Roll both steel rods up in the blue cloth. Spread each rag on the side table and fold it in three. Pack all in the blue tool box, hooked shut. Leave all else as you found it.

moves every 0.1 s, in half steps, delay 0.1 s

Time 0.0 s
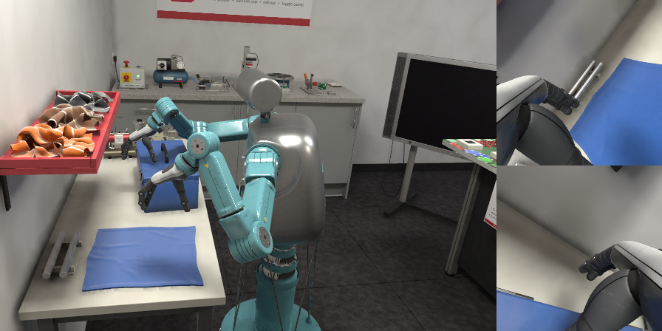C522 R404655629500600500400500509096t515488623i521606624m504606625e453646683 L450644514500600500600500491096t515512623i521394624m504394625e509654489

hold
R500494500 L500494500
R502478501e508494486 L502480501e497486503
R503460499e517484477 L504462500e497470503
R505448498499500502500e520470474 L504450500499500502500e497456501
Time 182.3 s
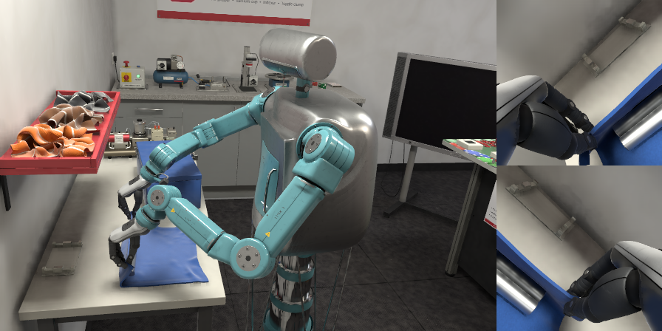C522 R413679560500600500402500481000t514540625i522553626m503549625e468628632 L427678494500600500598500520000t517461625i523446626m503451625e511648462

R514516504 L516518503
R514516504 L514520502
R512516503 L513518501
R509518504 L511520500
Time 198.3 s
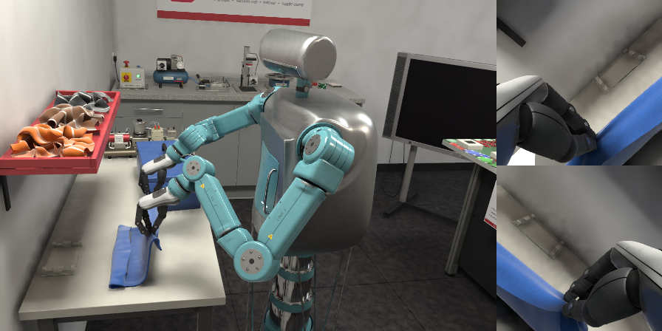C522 R428657557486599497403485480000t515538625i522551626m504550625e469626636 L439657502486599497597514520000t515462625i521456623m506450626e513650462

R442486488497500512500e489488491 L442484488499500513500
R441492489497500512500 L442492488497500512500
R441498489497500512500 L442498488497500512500
R444504488497500512500 L442506488497500512500
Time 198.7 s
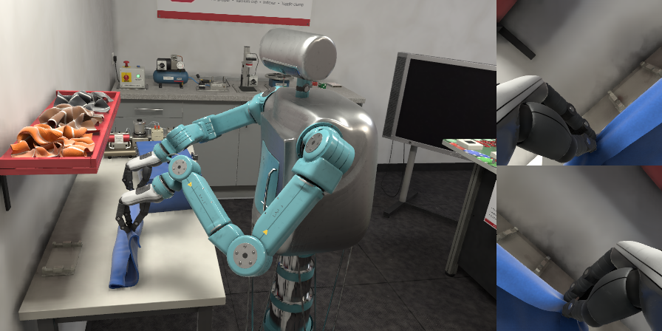C522 R415654555477597495405477481000t515538625i522551626m504551625e466624634 L427654500478597495595523520000t515462625i521456623m506450626e509647462

R442510488498500510500 L442512488498500510500
R441516489498500510500 L444518488498500510500
R443520490498500510500 L444520488499500513500
R448524490498500510500e495506482 L448524490500502511500
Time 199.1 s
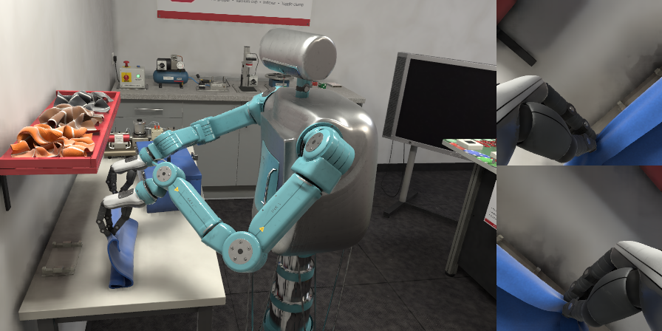C522 R403656552471595494406470481000t515538625i522552626m504551625e465625630 L414656497471595493593530520000t515462625i521456623m506450626e506645464

R452528490499500508500e494504480 L450528489499502506500
R453532492 L452532490498500504500
R456538491 L456536491
R458542492 L459542493
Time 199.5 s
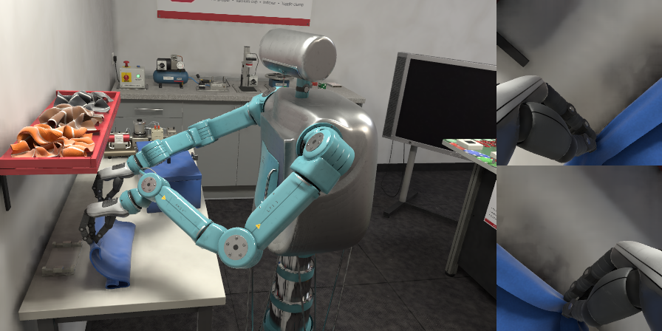C522 R394661551467594493408466481000t515538625i522552626m504551625e464626625 L404661495467594493592533519000t515462625i521456623m506450626e503644465

R466542494 L466542494
R474536495 L474536495
R484528497 L482526496
R490518498 L488518497
